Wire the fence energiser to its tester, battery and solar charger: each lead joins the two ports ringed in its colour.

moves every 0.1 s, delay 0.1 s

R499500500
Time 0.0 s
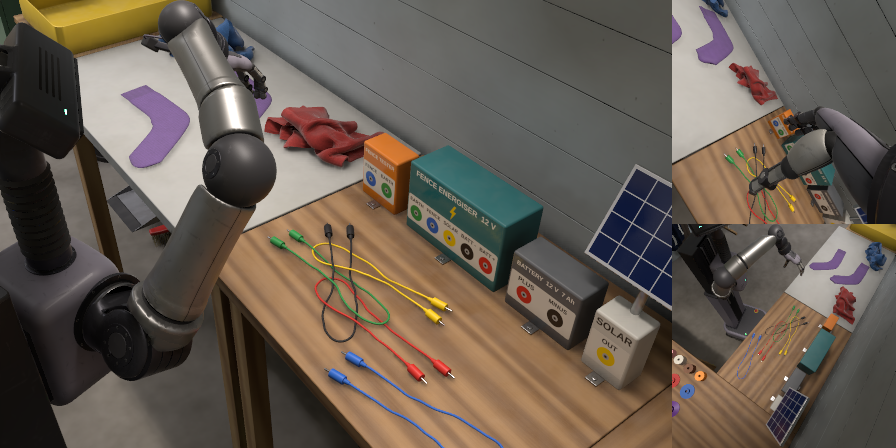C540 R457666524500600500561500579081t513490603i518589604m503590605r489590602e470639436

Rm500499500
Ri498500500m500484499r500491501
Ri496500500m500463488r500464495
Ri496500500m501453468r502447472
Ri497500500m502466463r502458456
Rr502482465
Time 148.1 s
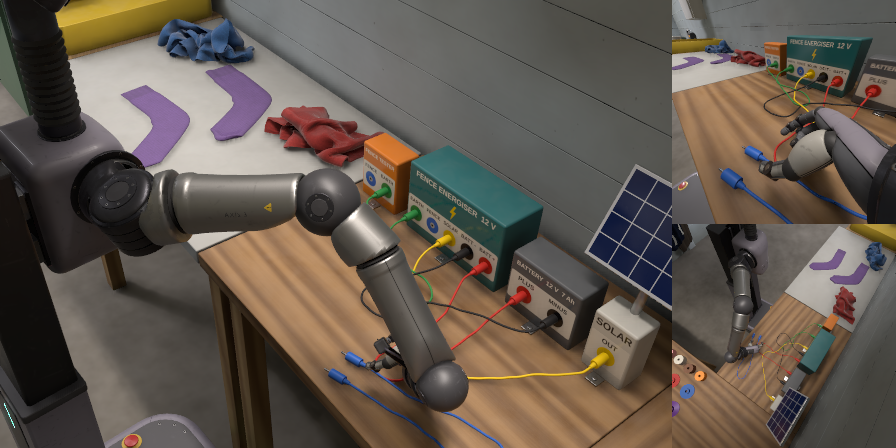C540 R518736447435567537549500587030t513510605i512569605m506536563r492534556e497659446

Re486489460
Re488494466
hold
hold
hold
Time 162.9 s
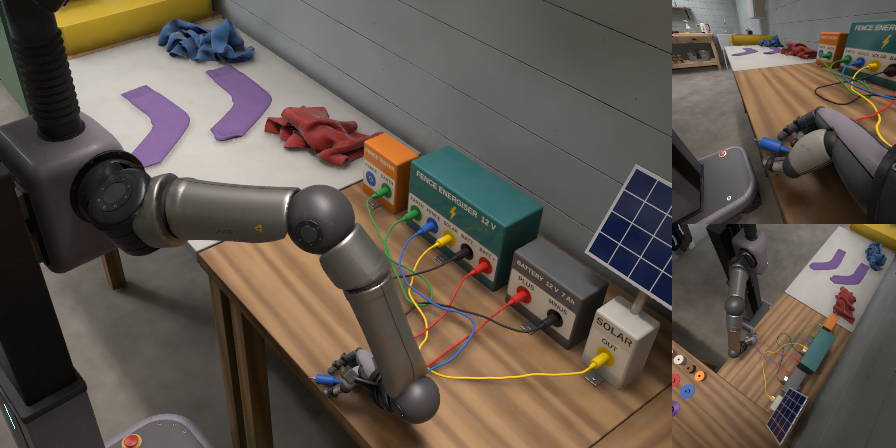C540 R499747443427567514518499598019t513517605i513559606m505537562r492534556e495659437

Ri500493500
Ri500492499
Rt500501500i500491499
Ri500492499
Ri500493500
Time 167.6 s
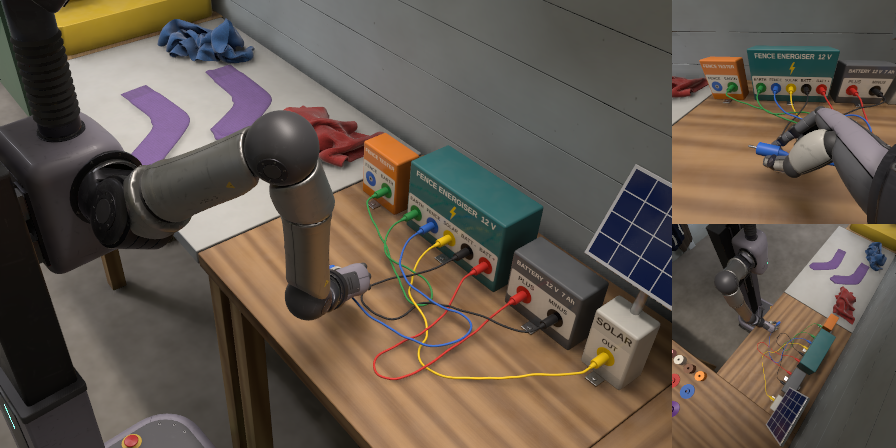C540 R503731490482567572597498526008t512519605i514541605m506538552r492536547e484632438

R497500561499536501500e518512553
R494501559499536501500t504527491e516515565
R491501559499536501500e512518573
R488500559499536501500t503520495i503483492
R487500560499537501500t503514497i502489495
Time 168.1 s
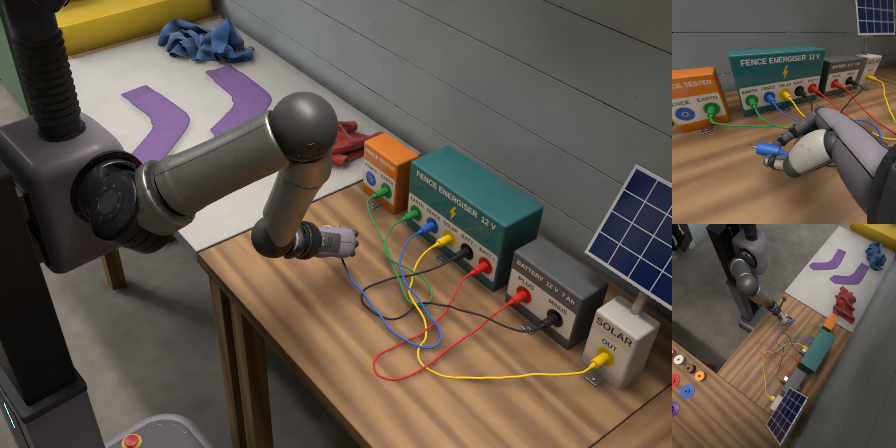C540 R504731514516566573598499479008t512519605i514541605m506538552r492536547e489636457

R487500562500537501500i502488495
R489499563500536501500
R491499564500536500500t503513497i501487494
R493499564500536501500
R496502563501535501500
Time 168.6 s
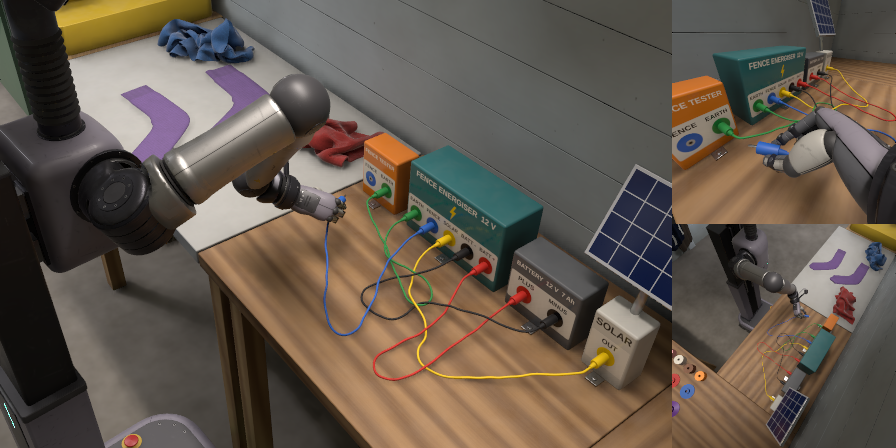C540 R502731538549566557577498436008t513519605i514542605m506538552r492536547e486645486

R505511556501532501500
R515519547501527501500t501516496i503485493
R520519535501519501500t501519495i503483492
R521514524501511500500t502521494i504481490
R515506514t502523493i504479489
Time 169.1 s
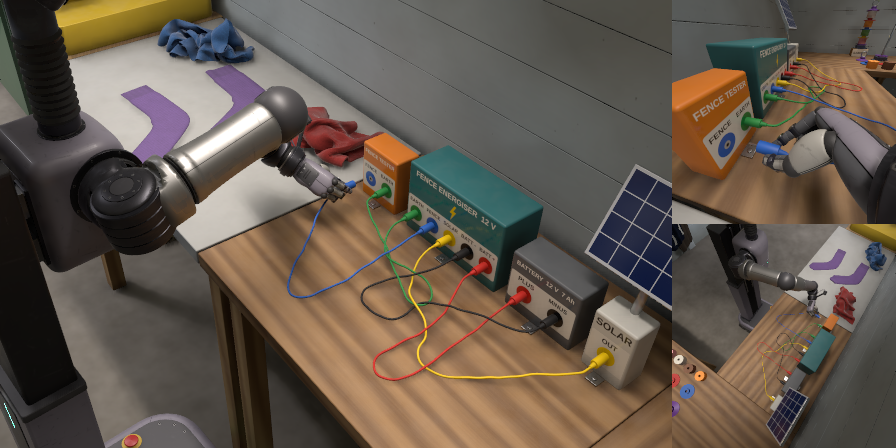C540 R506736557565567535547500412008t513519605i515541605m506538552r492536547e477661505

R509502506t502521494i504481490
Rt501513497i502488495
R501500501500500500500
R500499500
Ri501486494
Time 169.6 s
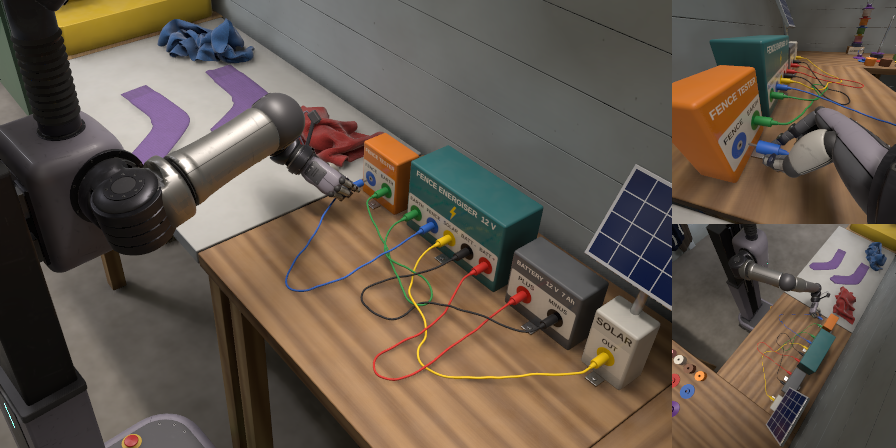C540 R510737559567567533545500411008t513519605i516542605m506538552r492536547e476665508

hold
hold
hold
hold
Rt503514497
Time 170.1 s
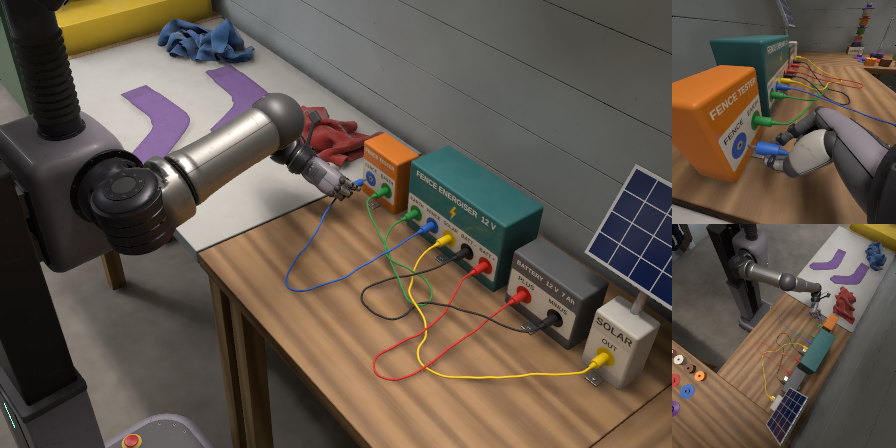C540 R510737559566567533545500411008t512519605i517541605m506538552r492536547e476665508

hold
R499499499
hold
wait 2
R502500502499499501500t504514497
R504500504498498502500
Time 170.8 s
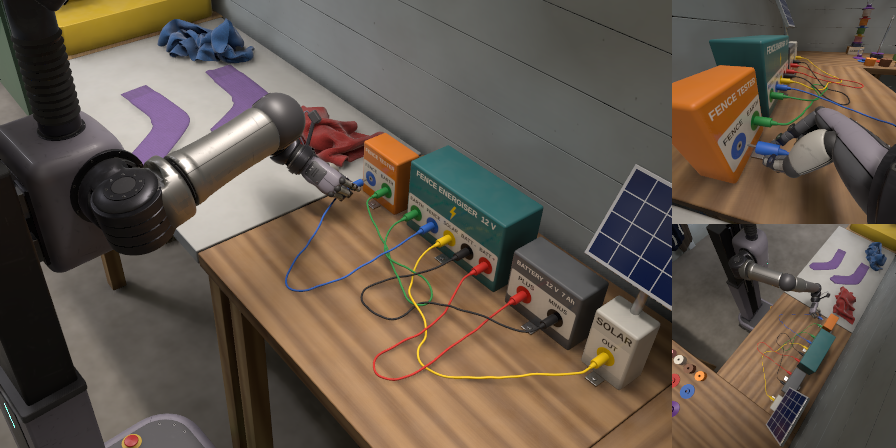C540 R510737559566567533545500411008t513519605i517541605m506538552r492536547e476665507

R506500506
R506500505
R505499505
R504499503
R502499502
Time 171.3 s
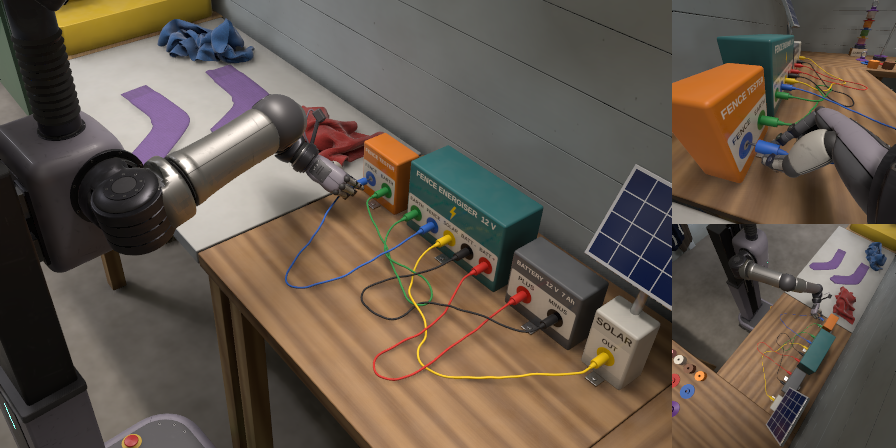C540 R512737561565569533546499411008t515519605i517541605m506538552r492536547e476666508

Rt503516497
Rt503518495i501484492
Rt504521495i502482491
Rt504523493i503480489
R501499501t504525492i504480489
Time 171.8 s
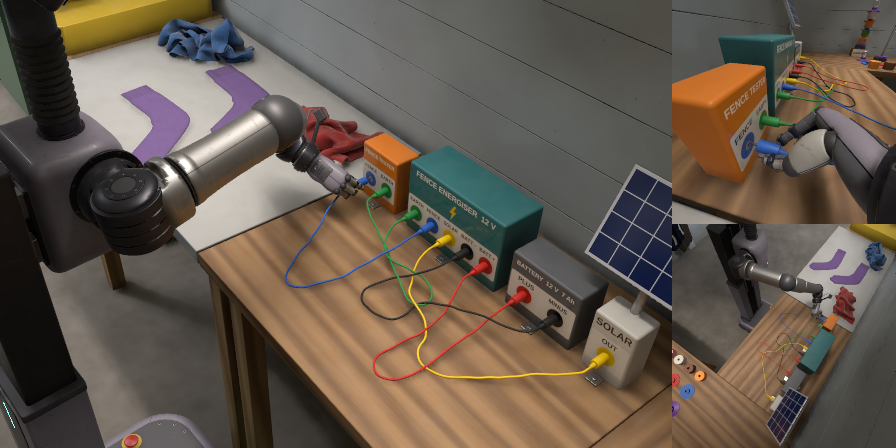C540 R512737561564569533547499412007t514519605i515540605m506538552r492536547e476666508

Rt501526491i505478487
Rt499515496i502489494
Rt498508498i501494497
hold
R498499499t500510498
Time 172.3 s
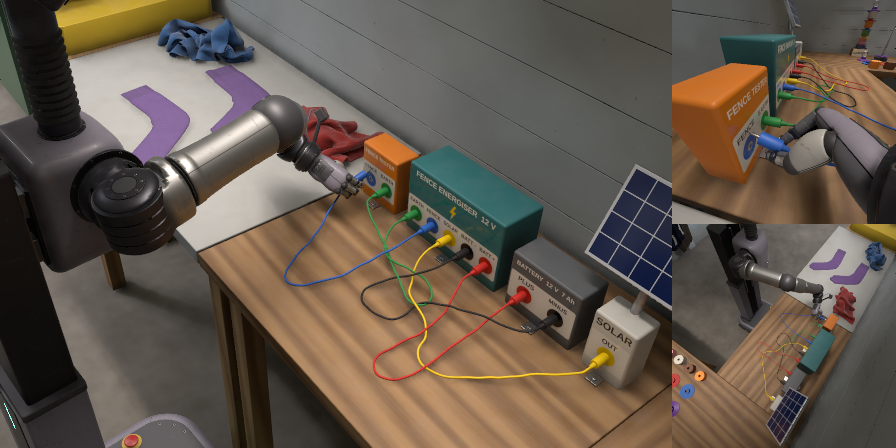C540 R513737561565569533546499411000t513526604i516535603m506538552r492536547e475666508

R495499497i501492496
R492499494
hold
R495499496
hold
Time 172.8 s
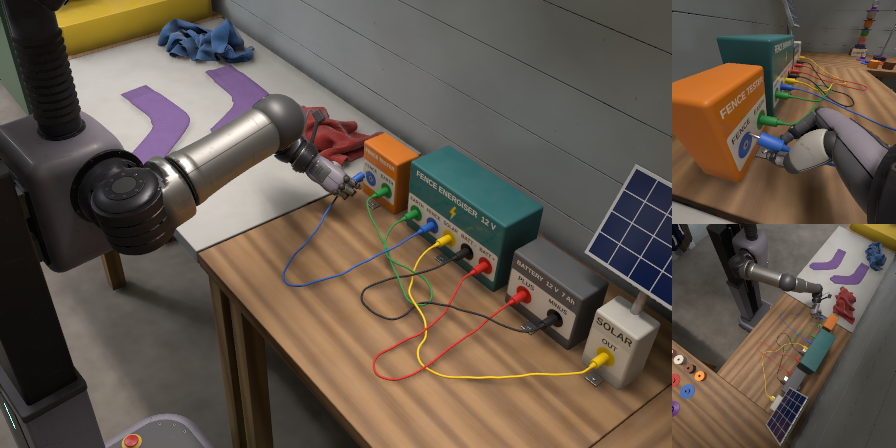C540 R511737560565569533547499412000t513526604i515536603m506538552r492536547e476666508

hold
hold
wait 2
R492501495
R484504490
R473507481501501499500
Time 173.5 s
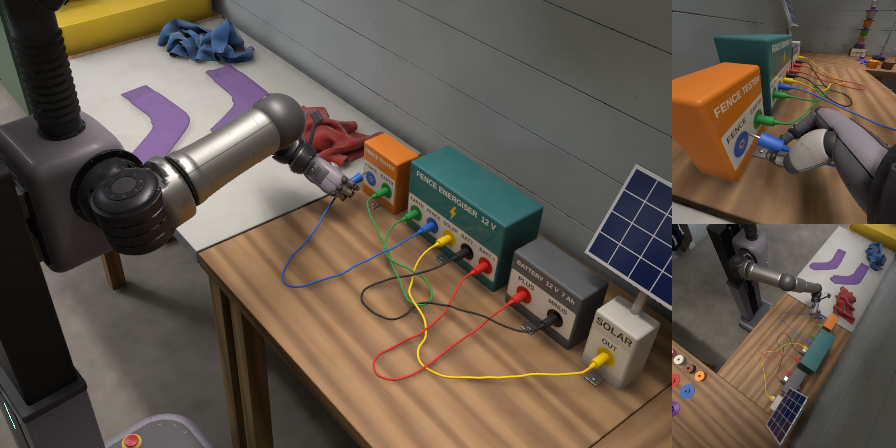C540 R510738559565569533547499411000t513526604i515536603m506538552r492536547e476665507

R466510476
R466514475502501498500
R472517479
R481519486
R489519492
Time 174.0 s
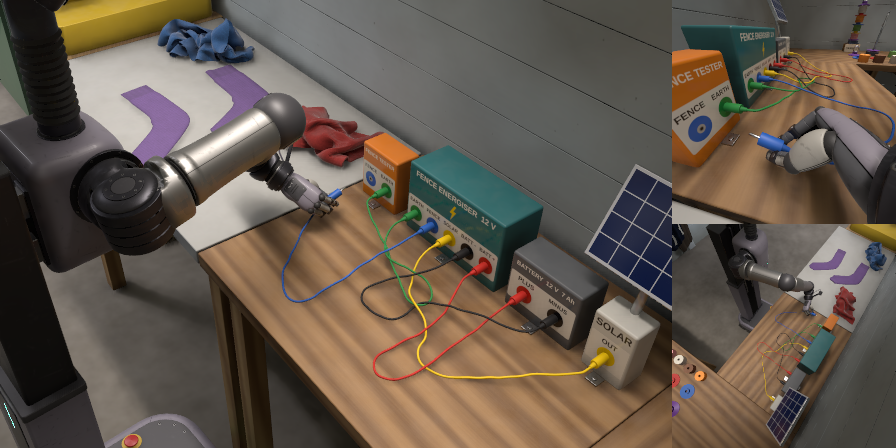C540 R499743551566567534546500411000t513526604i515536603m506538552r492536547e476665507

R494515497
hold
hold
hold
hold
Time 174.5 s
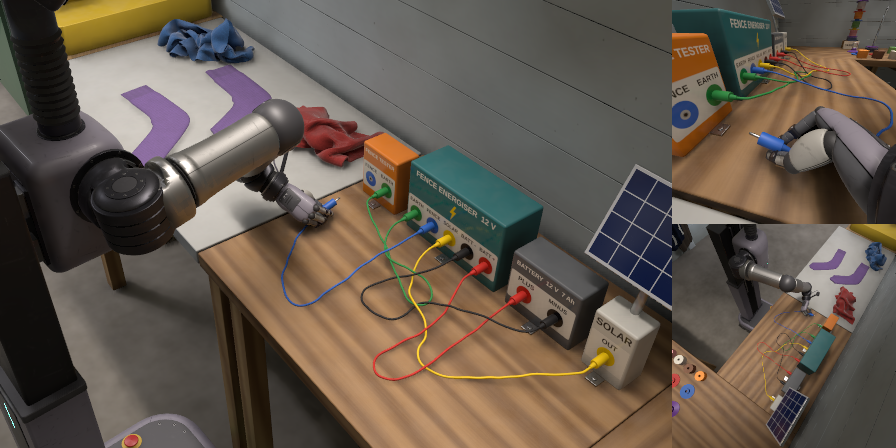C540 R497747550566567534546500411000t514526604i515536603m506538552r492536547e476668508

Ri501492496m500500501
Rt500505498i500500499m500500503r500499502
Rt499497500i498514503m500498506r500498505
Rt499491500i498524502m500499506r500499506
Rt498489501i497523502m500500505r500500506
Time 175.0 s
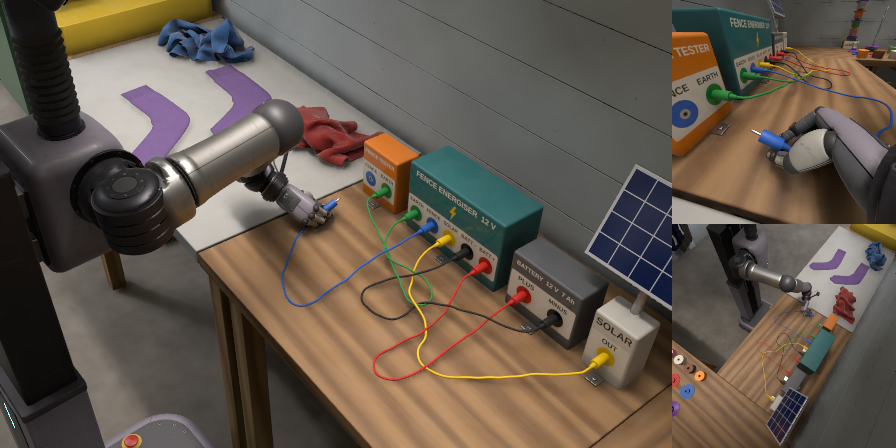C540 R497747550566567534546500411001t514526604i515544605m506536557r492535550e476668508

Rt498489501i498515500m500500503r500499505
Rt498492501i498509500r500499503
Ri499506499m500500503
Rt498496500i499505500
hold
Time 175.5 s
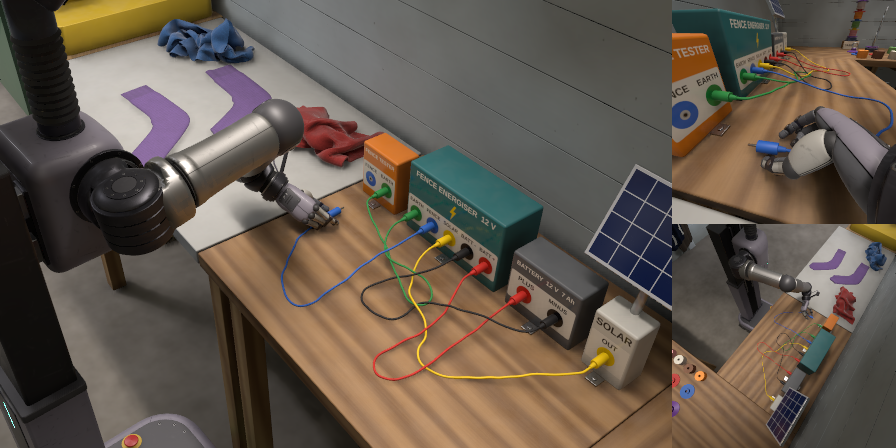C540 R497747550566567534546500411022t513515605i512563605m506536562r492534556e476668508

Rt498502499i500501500
Rt500514498i501490499m500500498r500500498
Rt501523495i502480496m500500497
Rt502524493i503478494r500500497
Rt501515495i502487496m500500497
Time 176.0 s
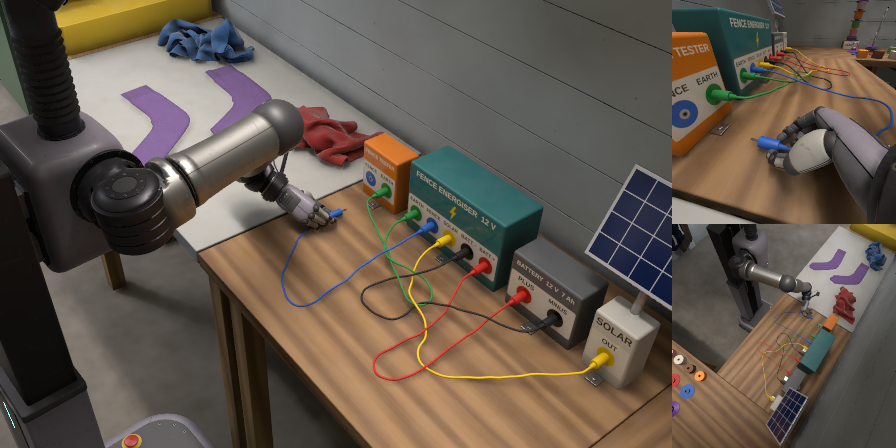C540 R497747550566567534546500411004t514528602i513553603m506536560r492534554e476668508

Rt500504500i501497500m500500497r500500498
Rt499495502i499505502r500500498
Rm500500497r500500498
Rt499497501i499502501m499500500r500501499
Rm500500502r500500501
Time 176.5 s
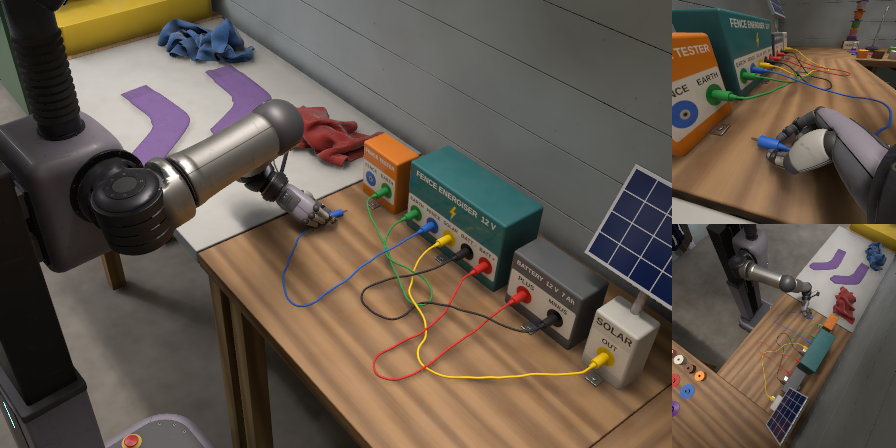C540 R497747550566567534546500411008t514526604i513556605m506537556r492534551e476668508

Rt499500500m500500503r500500502
Rm500500503r500500503
hold
hold
hold
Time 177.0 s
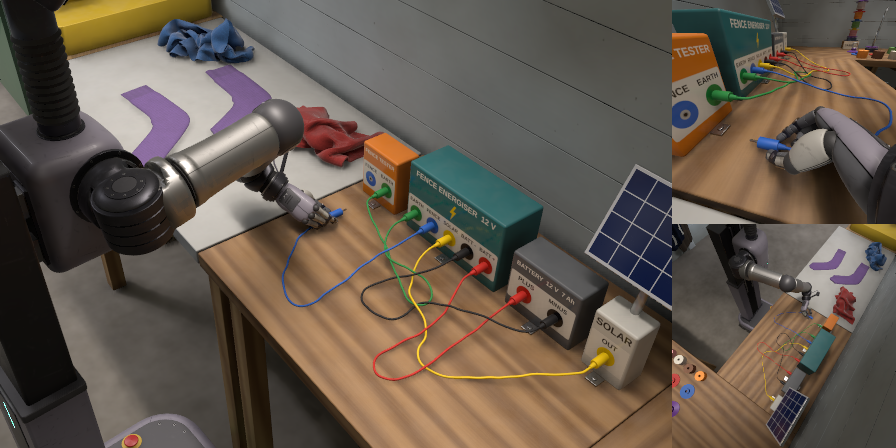C540 R497747550566567534546500411008t513526604i513555605m505536560r492534553e476668508

R500500499
R500497499
R500495499500499500500
R502494500500494500500
R504495501500490500500t500491501i500505500m500500502r500499502
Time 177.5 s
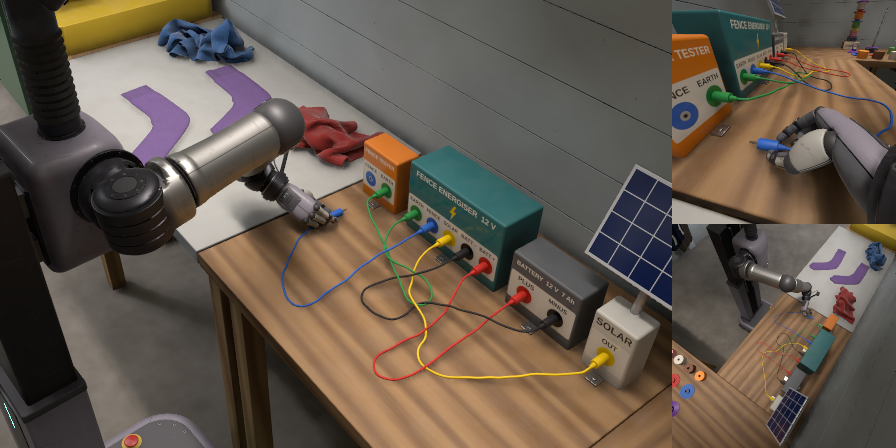C540 R497746550566567534546500411008t513526604i513556605m505536560r492534554e476668508

R504500501500490500500
R502504501i500504500
R500505500t500497500
hold
hold
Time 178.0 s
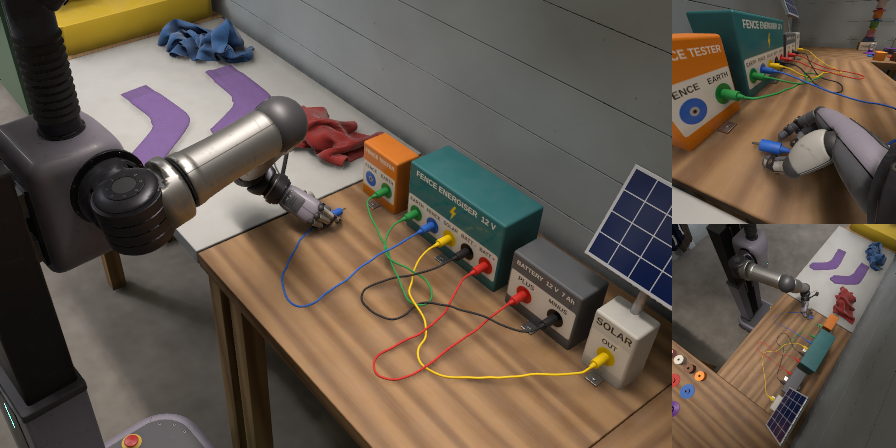C540 R498747550562567540554500416019t513518605i513561606m505536562r492533556e477666506

hold
Rt499505500i500495500
Rt499506500
Ri500494500
Rt499505500i500494500
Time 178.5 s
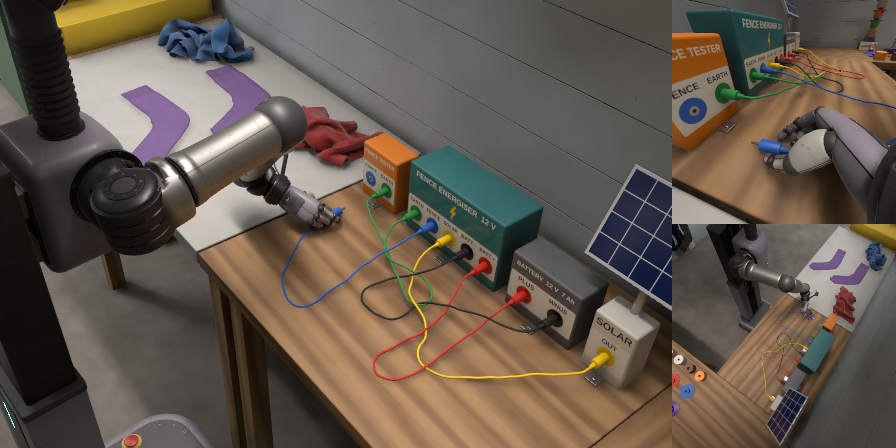C540 R498747550562567541554500416013t514521605i513558606m505536562r492533556e477666506

Rt499505500i500494500
Rt499505500i500493500
Rt499506500i500493500
Rt499502499i501492499
Rt500511497i502488496r500500499
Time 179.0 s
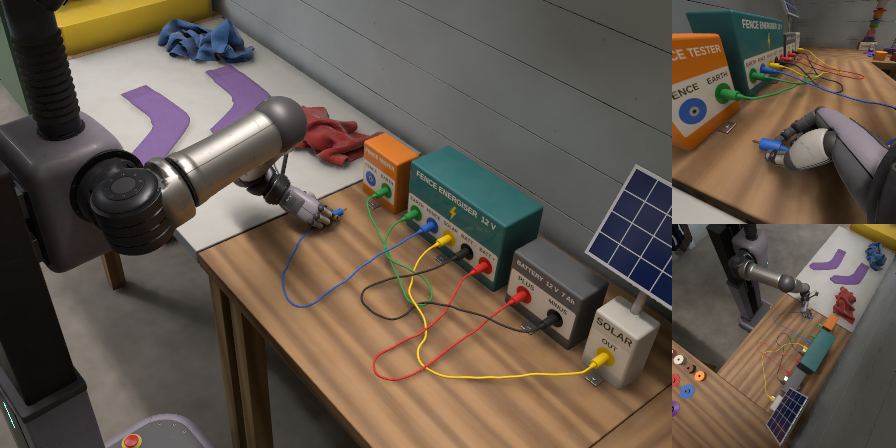C540 R498747550562567540554500416006t514526605i513551607m505536562r492533556e477666506

Rt501521493i504479492m500500498r500500498
Rt502528489i505473487m500500497r500500497
hold
Rm500500497r500500498
Rr500500498
Rm500500497r500500498
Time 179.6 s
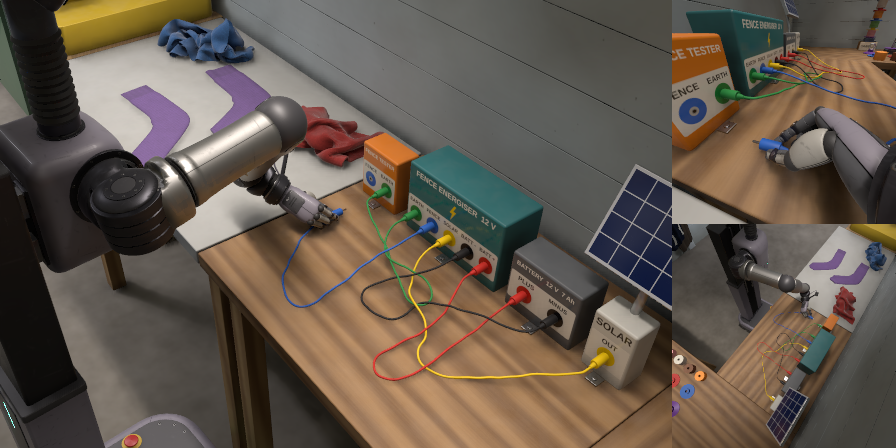C540 R498747550562567540554500416004t514527605i513549606m505537558r492533552e477666506

hold
Rm500500497r500500498
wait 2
R500491502m500501498r500501498
R501480504
R503460508500502500500t502524491i505477490
R506450512500503500500t501517495i503484494r500501499
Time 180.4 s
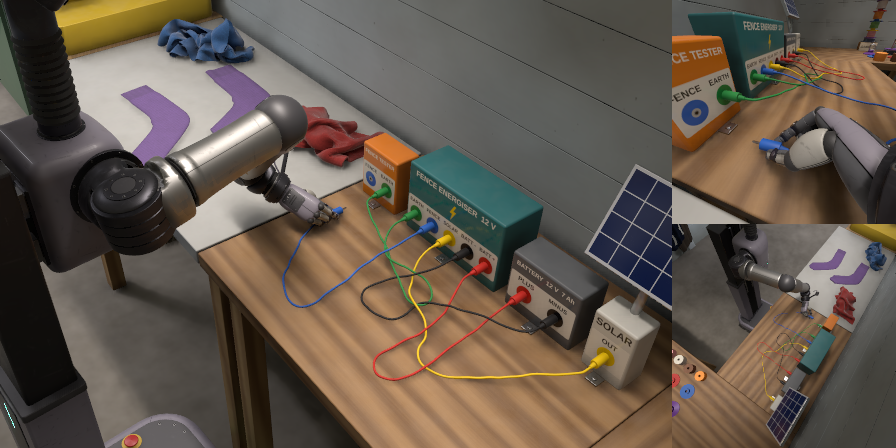C540 R498745551562567540554500416004t513527605i513549606m505538553r492534548e477665506

R514464519500504500500t501514496i503486495
R523487525500505499500r500501499
R526504525r500501500
R524509522500503499500
R517506513t502517494i501483493
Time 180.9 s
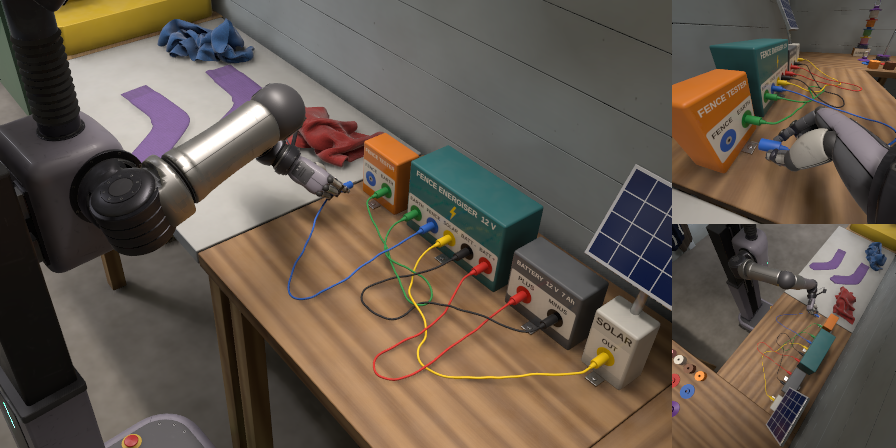C540 R504735558564567537550500413005t513527605i515549606m505538553r492536547e476661506

Rt502514496i500486495
R503500502
hold
Rt502515495
hold
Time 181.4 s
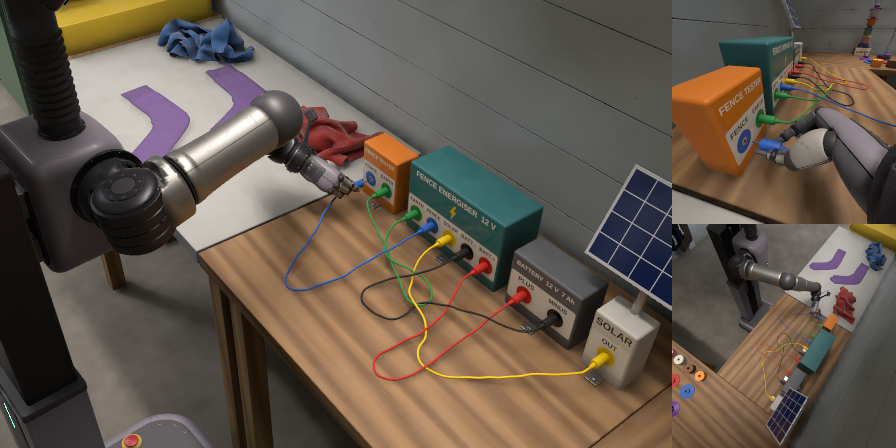C540 R509736561565567536549500413005t513526605i513549606m505538553r492536547e475664508

hold
R502499502500497500500
R504499504500494500500
R506499505
R507499504500496500500
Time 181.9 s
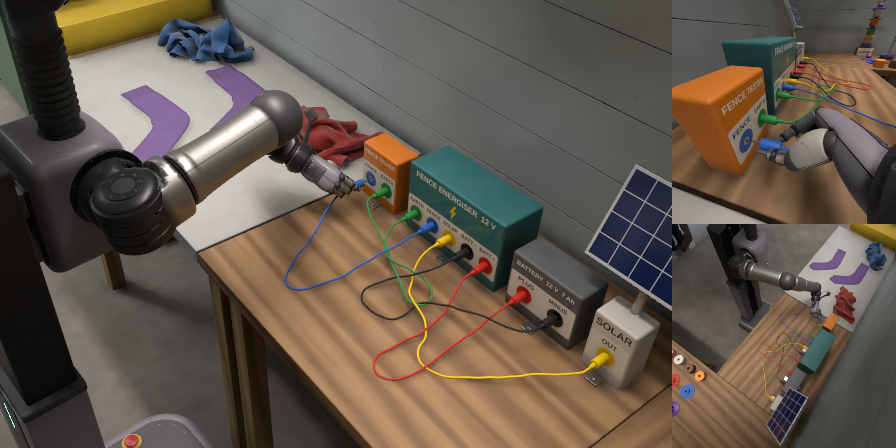C540 R509736562564567538551500414005t513527605i513550606m505538553r492536547e475664508

R506499504
R504499503
R502499502
hold
Ri503484494
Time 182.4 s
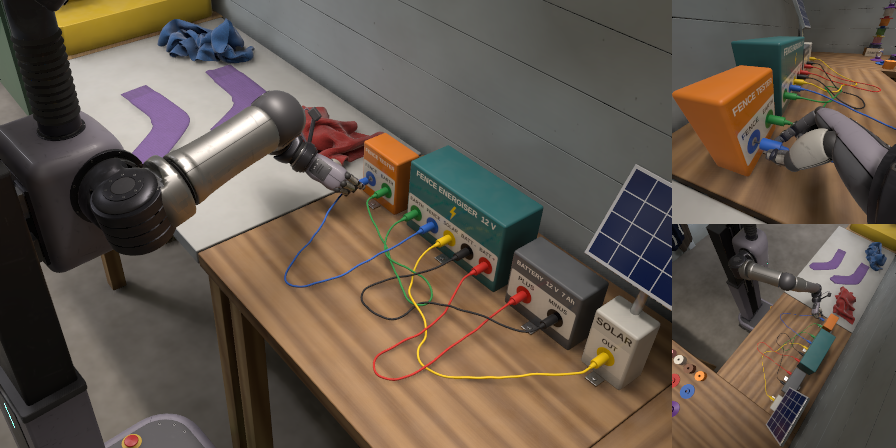C540 R511736563563567540554500416005t513527605i513550606m505538553r492536547e476664507

Rt503518494i503482493
Rt503520493i504480492
Rt503522491i504478490
Rt504525490i505476488
Rt504527489i505474487
Rt504526489
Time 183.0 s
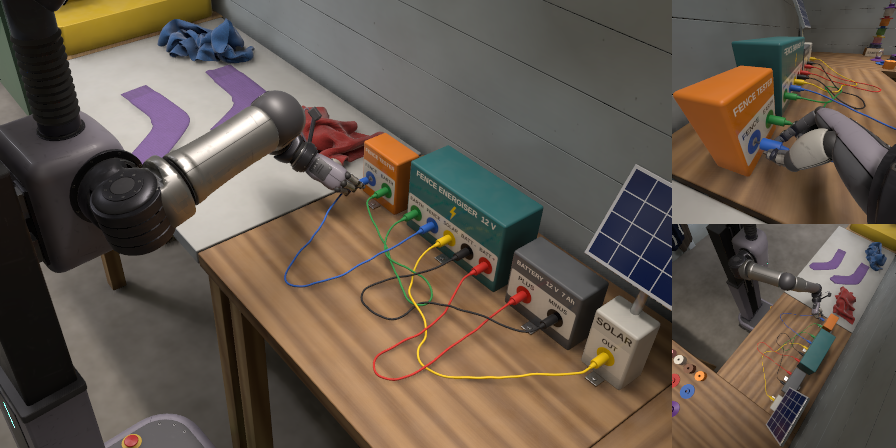C540 R511736563563567540554500416004t513527605i513549606m505538553r492536547e476664507

hold
Rt505530486i506470484
R502499503t505535482i507466480
R504499505501501500500t505535481i507465479
R506499507503503501500
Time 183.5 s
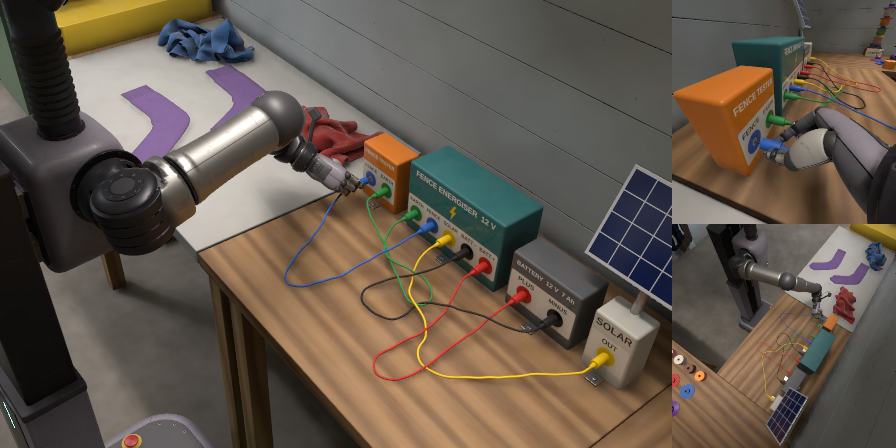C540 R512736563563567540554500416004t513527605i513549606m505538553r492536547e476664507

R508499510507507503500i508465479
R514499516513513507500
R517500520518518510500t505535481i508464478
R516500518516515509500
R511501513510510506500
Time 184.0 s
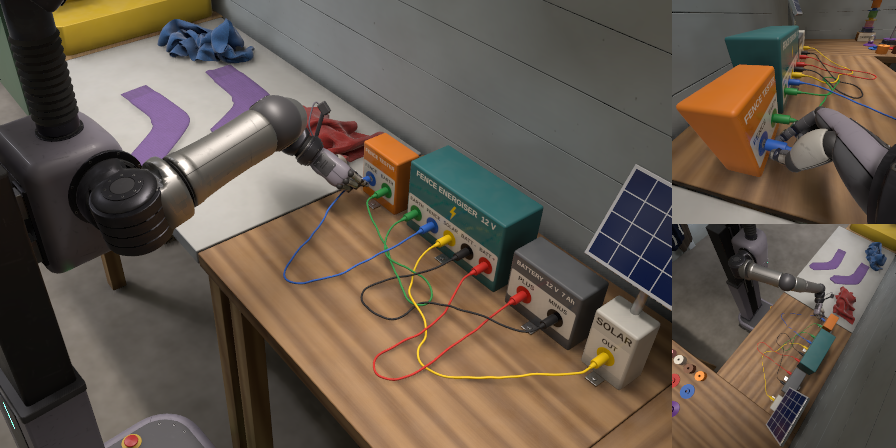C540 R514736566564566540543512411002t509530604i513551607m505538553r492536547e475667508

R506500509505504503500t509531483i508461477
hold
hold
hold
R502501506500498499500
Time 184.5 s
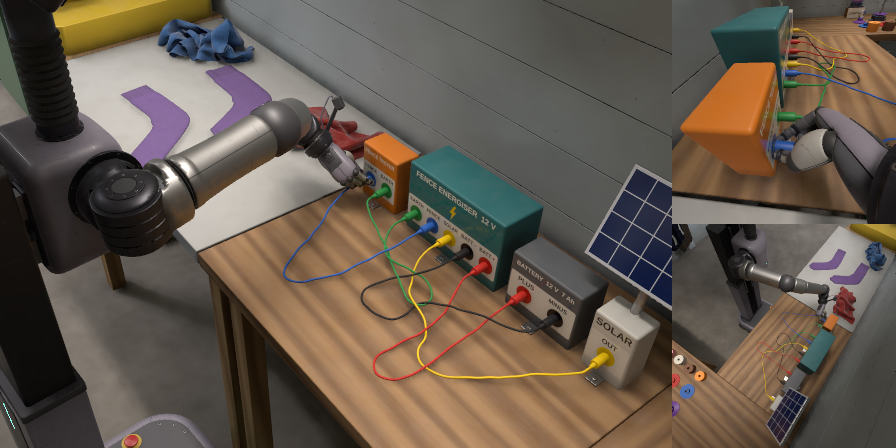C540 R517736568563567539534521408000t505533603i513552607m505538553r492536547e475669509

R501501501496495497500t510526487i507465481m500500501
R500502497493491494500t509512496i504480492m500500503r500498503
R498502495493490493500t507495501i500498498m500499507r500498506
R497501494495491492500t506491501i499504498m500499508r500500506
R493501492497491491500t505491501i497504498r500500506
